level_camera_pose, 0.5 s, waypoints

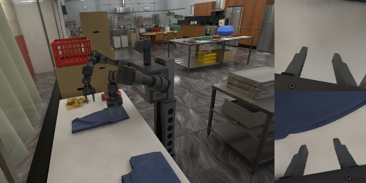R -463 683 1403, 0 100 0, -87 0 -50, 50. L -193 642 1096, 0 100 0, 94 0 34, 50. Base. Camera 1604, -2 40 92, 100 5 0
R384671601500600500413500450050 L452660524500600500594500534050 B500500500

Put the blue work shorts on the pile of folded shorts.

R398678600500600500408500461072 L435674539500600500594500534072
